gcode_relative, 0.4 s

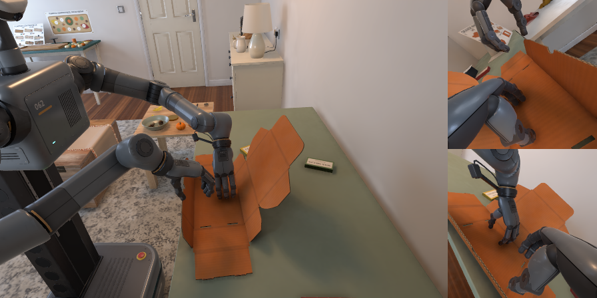R 526 -128 895, 9 2 -100, 89 44 9, 50, tips 17 12 124, 26 78 124, 6 78 125, -15 79 121. L 592 2 799, 1 0 -100, -16 99 0, 60, tips 16 -12 124, 27 -87 125, 6 -89 125, -17 -91 121. Base. Camera 674 -714 1406, -8 84 -53, 100 5 -6

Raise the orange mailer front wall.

T1 G91 G1 X-17.2 Y-80.4 Z-5.0 A-3.0 B6.9 C26.8 S70.2
T1 M100 (thumb) -0.2 -11.5 0.1
T1 M100 (index) 0.6 12.8 0.3
T1 M100 (middle) 0.0 12.7 0.1
T1 M100 (ring) -0.6 12.0 0.0
T2 G91 G1 X-18.5 Y5.3 Z23.2 A1.0 B-5.8 C1.8 S70.2
T2 M100 (thumb) 0.1 1.1 0.1
T2 M100 (index) -0.1 -1.2 -0.1
T2 M100 (ring) 0.2 1.2 0.0
